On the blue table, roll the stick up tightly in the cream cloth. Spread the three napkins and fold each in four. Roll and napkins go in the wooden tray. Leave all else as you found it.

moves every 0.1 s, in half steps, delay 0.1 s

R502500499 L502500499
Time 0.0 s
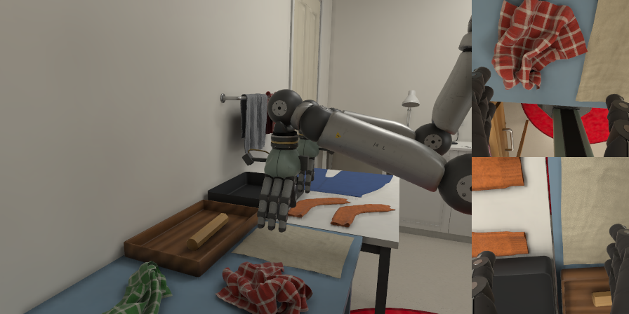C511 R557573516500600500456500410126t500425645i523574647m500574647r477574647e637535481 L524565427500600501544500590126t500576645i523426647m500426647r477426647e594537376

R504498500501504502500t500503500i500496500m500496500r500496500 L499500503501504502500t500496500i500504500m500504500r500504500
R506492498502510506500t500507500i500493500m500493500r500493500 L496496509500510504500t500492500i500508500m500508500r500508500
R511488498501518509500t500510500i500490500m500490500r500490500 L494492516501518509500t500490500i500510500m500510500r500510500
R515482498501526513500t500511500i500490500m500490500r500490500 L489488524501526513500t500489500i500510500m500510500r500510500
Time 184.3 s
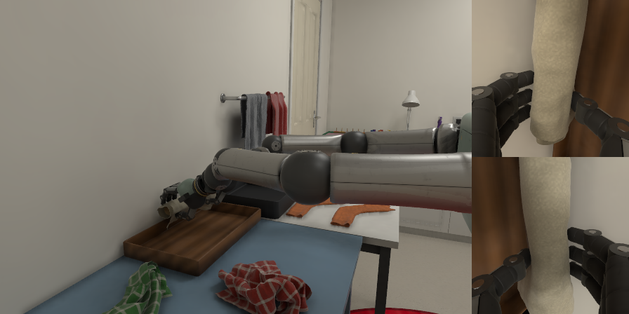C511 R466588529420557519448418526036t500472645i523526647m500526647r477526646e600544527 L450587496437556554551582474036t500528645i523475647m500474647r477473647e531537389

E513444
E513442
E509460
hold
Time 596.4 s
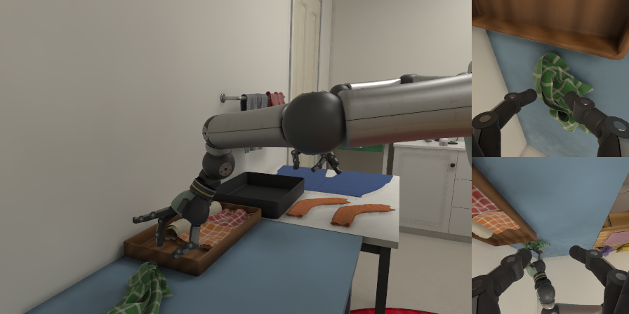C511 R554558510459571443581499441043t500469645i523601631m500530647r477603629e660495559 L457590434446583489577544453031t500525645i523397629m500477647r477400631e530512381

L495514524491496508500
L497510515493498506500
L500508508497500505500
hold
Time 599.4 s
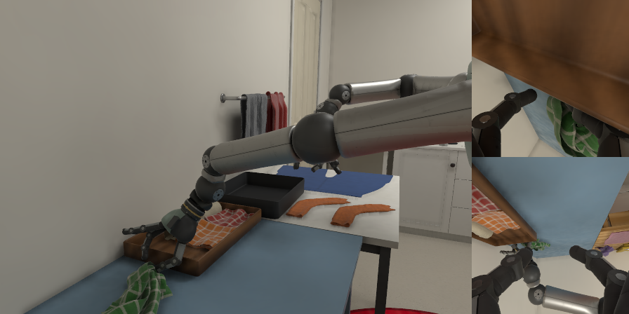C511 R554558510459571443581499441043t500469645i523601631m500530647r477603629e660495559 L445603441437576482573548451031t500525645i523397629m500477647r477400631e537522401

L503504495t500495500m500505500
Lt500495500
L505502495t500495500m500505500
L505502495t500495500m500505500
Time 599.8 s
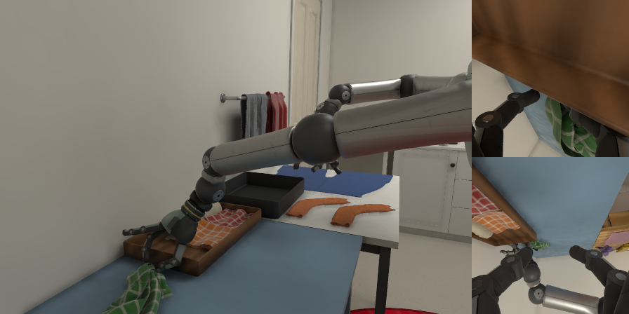C511 R554558510459571443581499441043t500469645i523601631m500530647r477603629e660495559 L445603441437576482573548451022t500521645i523397629m500481647r477400632e537522401

L503504493t500495500m500505500
L503504493t500495500m500505500
L505502495t500495500m500505500
L505500495t500495500m500505500
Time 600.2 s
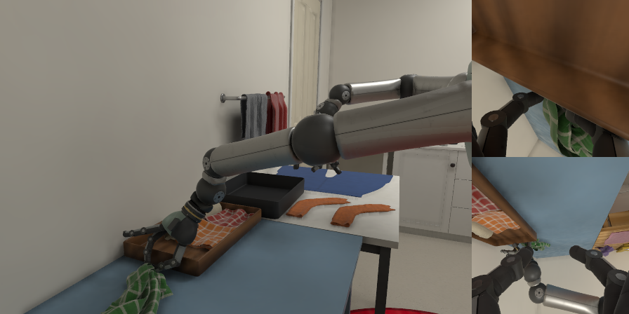C511 R554558510459571443581499441043t500469645i523601631m500530647r477603629e660495559 L446604441437576482573548451011t500516645i523397629m500487647r477400632e537522400

L505502495t500495500m500505500
L505502495t500495500m500505500
L505502497t500495500m500506500
L505502497t500495500m500506500
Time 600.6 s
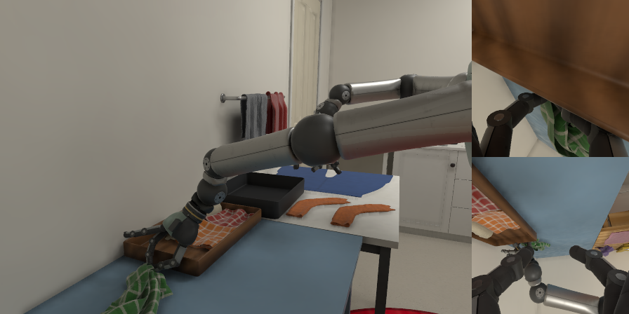C511 R554558510459571443581499441043t500469645i523601631m500530647r477603629e660495559 L446604440437576482573548451001t500510645i523397629m500492647r477400632e536522399

Lt500495500m500506500
L505502495t500494499m500507499
L505502495t500493499
Lt500493497i500501501m500510495
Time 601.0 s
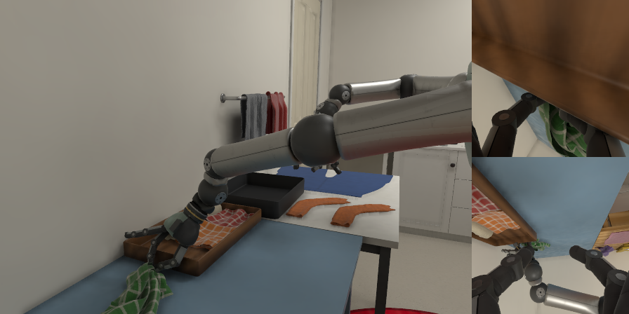C511 R554558510459571443581499441043t500469645i523601631m500530647r477603629e660495559 L447605440437576482573548451000t500510647i523397629m500493649r477400632e536522398

Lt500489495i500505504m500517492r500501500
Lt500485493i500506505m500523489r500504503
Li500506505r500506505
Li500506505r500505504
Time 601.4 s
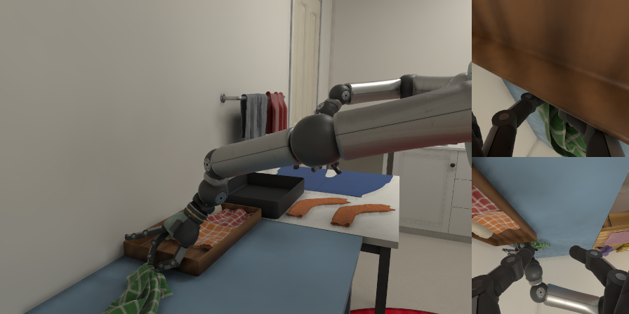C511 R554558510459571443581499441043t500469645i523601631m500530647r477603629e660495559 L447605440437576482573548451000t500509646i523402633m500493649r477407637e536522398

Li500506505r500503502
L501498496i500507505r500503502
L503490495500502500500i500507504
L505476493500502498500i500507504r500503502
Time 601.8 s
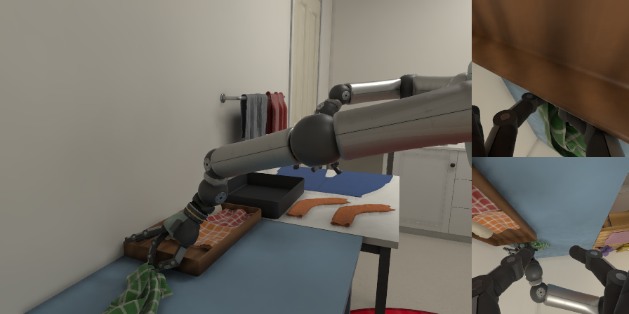C511 R554558510459571443581499441043t500469645i523601631m500530647r477603629e660495559 L447604440437576482572548451000t500509646i523410639m500493649r477410639e536521397

L508462488503504493500i500507504
L509454484504506489500i500507504
L512452477505506487500i500507504e482456463
L515454474505508485500i500506503e483456459
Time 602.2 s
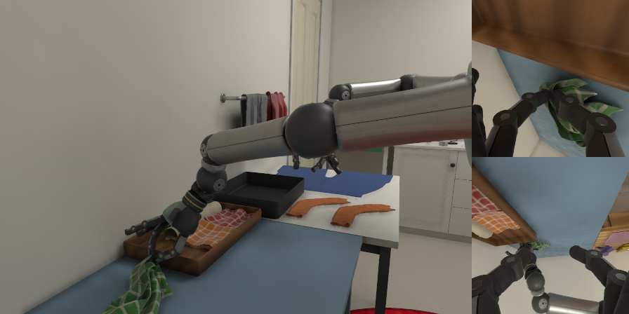C511 R554558510459571443581499441043t500469645i523601631m500530647r477603629e660495560 L449594437442580486574544449000t500509646i523418643m500493649r477413641e531514388

L516454470505510483500e486466454
L518456470505510483500e490474451
L520456471506510482500i500502501e490468455
Re493500497 L523460473506512482500e496470460
